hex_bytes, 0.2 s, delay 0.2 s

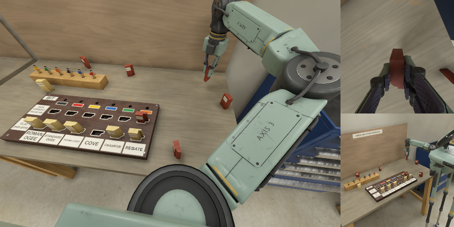R 188 357 554, 0 100 1, 77 0 -64, 18. Base. Head 9 52. Camera 470, 0 78 62, 100 0 0

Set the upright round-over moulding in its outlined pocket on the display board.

5DB64A7997F77FE55AFF3800800800800800
